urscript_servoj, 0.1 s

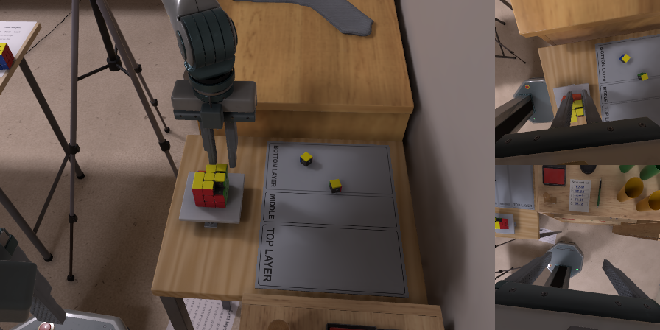R joints 100 36 -78 131 -72 98 -83, 422 -131 1196, 0 0 -100, 0 -100 0, 128. L joints 73 64 -90 122 -104 81 -26, 478 342 947, 0 -1 -100, 100 8 0, 24. Torso joints 814. Base. Camera 648 -197 1603, -14 62 -77, 98 17 -5
servoj([1.7502, 0.6280, -1.3653, 2.2885, -1.2559, 1.7060, -1.4443]) # right
rq_move(0) # right
servoj([1.2752, 1.1193, -1.5662, 2.1329, -1.8200, 1.4150, -0.4591]) # left
rq_move(207) # left
set_torso([0.814])
set_base([0.000, 0.000, 0.0000])

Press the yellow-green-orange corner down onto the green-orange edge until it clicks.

servoj([1.2755, 1.1331, -1.5635, 2.1276, -1.8151, 1.4123, -0.4780]) # left
set_base([0.000, 0.000, -0.0001])
